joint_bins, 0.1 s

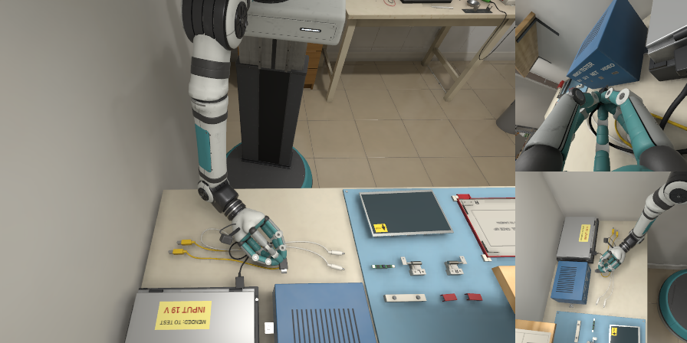R joints 7 87 79 113 71 30, 685 147 865, 54 81 -23, -36 -3 -93, 9, tips 0 -12 146, 10 -3 145, 8 10 146, -5 12 147, -12 -6 147. Torso joints 860. Base. Camera 878 130 1525, -55 -11 -82, -20 98 0

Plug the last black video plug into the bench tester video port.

127 134 119 132 131 135 0 128 128 128 128 128 128 128 128 128 128 127 127 128 128 128 128 128 128 128
